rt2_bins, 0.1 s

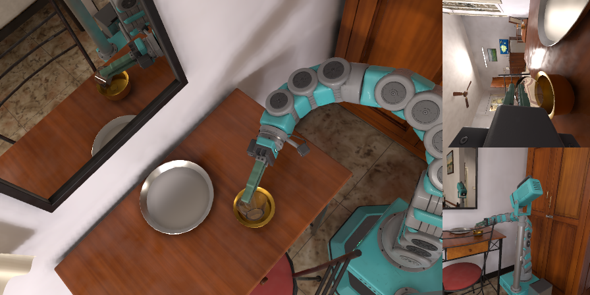R 411 287 863, -34 94 -8, -5 -10 -99, 8. Camera 202 403 1687, 38 -18 -91, -71 -69 -16

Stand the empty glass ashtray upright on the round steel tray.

0 128 129 131 126 123 129 255
